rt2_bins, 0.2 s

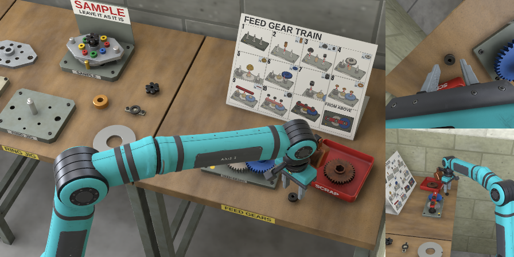R 486 -593 50, 0 0 -100, 42 91 0, 44. Camera -524 -809 1565, 57 29 -77, 36 -93 -8

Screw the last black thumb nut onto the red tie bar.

0 128 128 128 128 128 128 152
